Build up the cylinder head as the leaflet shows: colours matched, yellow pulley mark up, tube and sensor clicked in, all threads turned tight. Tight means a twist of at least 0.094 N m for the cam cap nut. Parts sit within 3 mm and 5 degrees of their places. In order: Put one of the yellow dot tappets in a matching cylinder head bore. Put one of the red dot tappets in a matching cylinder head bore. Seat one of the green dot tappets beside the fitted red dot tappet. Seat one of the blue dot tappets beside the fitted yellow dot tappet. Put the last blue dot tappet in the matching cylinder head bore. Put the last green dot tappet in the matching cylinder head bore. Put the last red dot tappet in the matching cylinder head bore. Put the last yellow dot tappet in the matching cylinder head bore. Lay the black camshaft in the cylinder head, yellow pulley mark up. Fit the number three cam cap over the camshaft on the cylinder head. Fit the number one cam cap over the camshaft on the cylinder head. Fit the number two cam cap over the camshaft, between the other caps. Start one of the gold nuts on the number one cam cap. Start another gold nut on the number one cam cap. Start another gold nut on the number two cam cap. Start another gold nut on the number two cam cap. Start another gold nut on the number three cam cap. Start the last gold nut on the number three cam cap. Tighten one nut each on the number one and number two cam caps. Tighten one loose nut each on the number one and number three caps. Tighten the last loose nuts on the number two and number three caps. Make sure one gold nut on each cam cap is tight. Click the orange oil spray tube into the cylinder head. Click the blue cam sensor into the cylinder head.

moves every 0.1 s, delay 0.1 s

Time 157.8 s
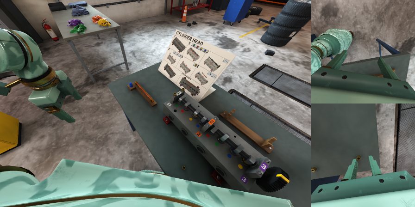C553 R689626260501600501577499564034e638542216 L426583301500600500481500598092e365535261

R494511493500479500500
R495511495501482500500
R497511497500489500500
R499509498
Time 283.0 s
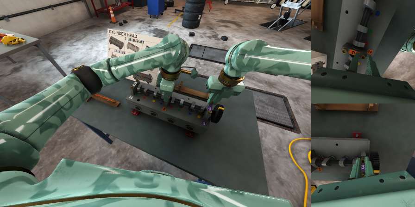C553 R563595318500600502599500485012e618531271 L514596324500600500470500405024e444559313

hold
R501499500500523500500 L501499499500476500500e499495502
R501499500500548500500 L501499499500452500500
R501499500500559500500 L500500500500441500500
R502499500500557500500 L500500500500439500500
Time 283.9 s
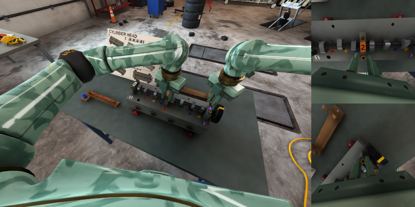C553 R564595319500600502552501415024e617525272 L514596324500600499585500447024e442548315

R500500499500475500500 L500499499501440500500
R499500499500453500500 L500499500501439500500
R499500499500442500500 L500499500500440500500
R499499500500440500500 L500499499500440499500
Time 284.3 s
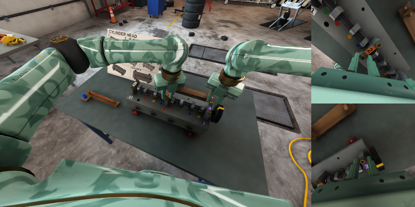C553 R564595318500600502584501446024e617528271 L514596324500600500595500530024e442540316

R500499500500440500500 L500499499500440499500
R499500499500439499500 L499499499500440500500
R499500499500439500500 L500499499500440500500
R500500500500439500500 L500499500500439500500
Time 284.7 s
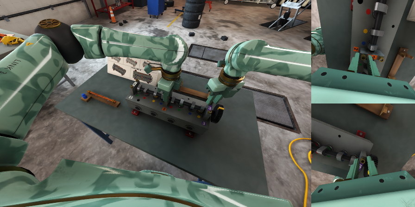C553 R564595318501600502596499529024e618533271 L514596324500600500539500592024e442532315

R500499500500439500500 L500499500500439500500
R500499499500440500500 L500500500500440500500
R500500499500439500500 L500500499500439499500
R500500499501439500500 L500499499500439499500
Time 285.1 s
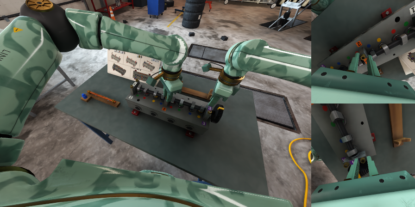C553 R564595319500600501549499587024e618539271 L514596324499600500464500593024e444523314

R499500500501439500500 L500499499500439500500
R499500500500440500500 L500499499500440500500
R500500500500439500500 L500499499500440500500
R500499499500440500500e498517500 L499499500500444499500
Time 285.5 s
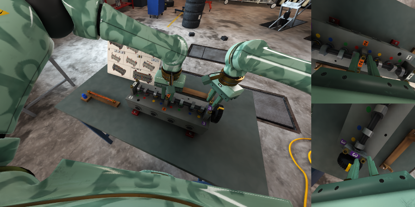C553 R564595319500600502464498593024e618545271 L514596324500600500405500532024e447515312

R499499499501439500500 L499499500500463500500
R499500499501439500500 L500499499500486500476
R500500500500440499500 L500500499
R500500500500439499500 L500500499500504500500
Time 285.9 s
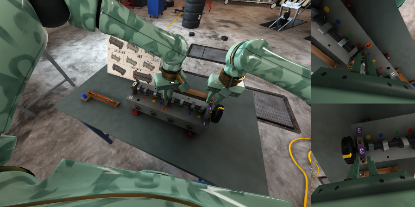C553 R564595318500600502403500523024e618551271 L514596324500600500402500478012e450509309

R500499500500439500500 L500500499500525500500
R499499499500439500500 L500500499500547500500
R499500499500440500500 L500500499500558500500e489520508
R499500499500444500500 L500500499499560500500
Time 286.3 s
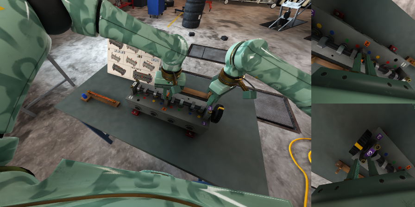C553 R563595318501600502421502439024e616557271 L514596324500600500403500522012e448513311

R500500499500464500500 L500500499499560500500
R500499500500486500476 L500500499500561500500
R500499499500498500500 L500500499500561500500
R500499499500504500500 L500500499500561500500
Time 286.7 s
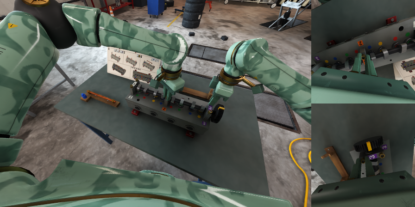C553 R563595318500600501453501412012e615560271 L514595324500600500454500589012e444521313

R500499500500525500500e501496499 L500500499500560500500
R500499500500547500500 L500500499500560500500
R500499499500559500500 L500500499500561500500
R500499499500560500500 L500500499499561500500
